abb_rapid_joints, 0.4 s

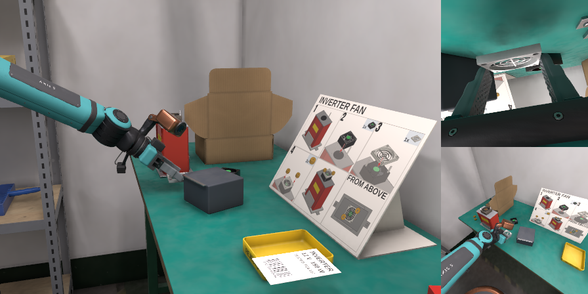R joints 10 -15 135 -57 20 69, 586 -159 47, 65 -41 -64, 53 85 0, 59. Camera -136 -1016 411, 70 67 -25, 69 -72 0
MoveAbsJ [10.1,-15.4,135.4,-56.5,20.3,69.4], vmax, fine, tool0;
g_MoveTo 58.6;

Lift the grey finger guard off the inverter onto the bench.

MoveAbsJ [10.3,-13.9,137.7,-65.8,18.4,79.3], vmax, fine, tool0;
g_MoveTo 49.6;
